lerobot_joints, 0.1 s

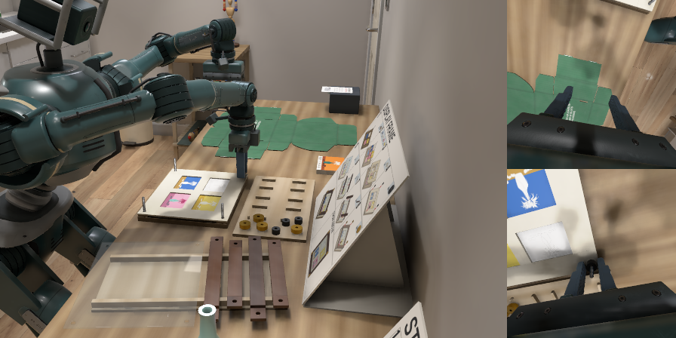R joints 106 -20 -109 61 -64 77 -105, 418 173 34, 0 -1 -100, 0 100 -1, 23. L joints 145 83 -121 120 -73 107 -53, 327 377 155, 0 0 -100, -100 0 0, 67. Torso joints 256. Base. Camera 660 -1060 588, -16 90 -40, 99 17 0
{"right_j1.pos": 105.8, "right_j2.pos": -20.1, "right_j3.pos": -109.4, "right_j4.pos": 60.7, "right_j5.pos": -64.3, "right_j6.pos": 77.2, "right_j7.pos": -105.0, "right_grip.pos": 21, "left_j1.pos": 144.6, "left_j2.pos": 83.4, "left_j3.pos": -120.9, "left_j4.pos": 120.0, "left_j5.pos": -73.3, "left_j6.pos": 107.3, "left_j7.pos": -52.6, "left_grip.pos": 61, "t1.pos": 256.2, "forward.pos": 0.0, "left.pos": 0.0, "turn_left.pos": 0.0}

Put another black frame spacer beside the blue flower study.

{"right_j1.pos": 106.3, "right_j2.pos": -20.0, "right_j3.pos": -109.0, "right_j4.pos": 60.7, "right_j5.pos": -64.1, "right_j6.pos": 77.6, "right_j7.pos": -105.0, "right_grip.pos": 28, "left_j1.pos": 144.6, "left_j2.pos": 83.4, "left_j3.pos": -120.9, "left_j4.pos": 120.0, "left_j5.pos": -73.3, "left_j6.pos": 107.3, "left_j7.pos": -52.6, "left_grip.pos": 61, "t1.pos": 256.3, "forward.pos": -0.1, "left.pos": -0.1, "turn_left.pos": 0.0}
